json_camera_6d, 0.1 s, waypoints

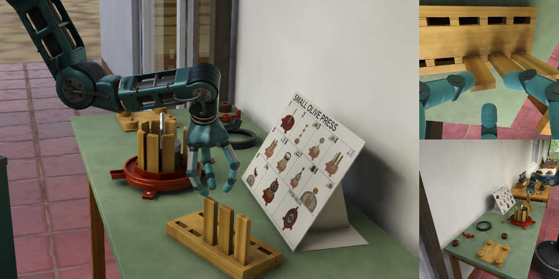R 10 103 1317, 15 98 15, 17 13 -98, 36, tips 0 -26 152, 23 13 153, -23 13 153. Base. Camera 723, 3 -94 -35
{"arm": {"position": [0.010, 0.103, 1.317], "rotation": [0.974, -0.171, 0.147, 0.169, 0.126, -0.977], "gripper": 0.036, "thumb": [0.000, -0.026, 0.152], "index": [0.023, 0.013, 0.153], "middle": [-0.023, 0.013, 0.153]}, "base": [0.000, 0.000, 0.000]}

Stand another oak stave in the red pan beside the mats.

{"arm": {"position": [0.009, 0.133, 1.327], "rotation": [0.975, -0.167, 0.145, 0.168, 0.133, -0.977], "gripper": 0.036, "thumb": [0.000, -0.026, 0.152], "index": [0.024, 0.013, 0.153], "middle": [-0.023, 0.014, 0.153]}, "base": [0.000, 0.000, 0.000]}
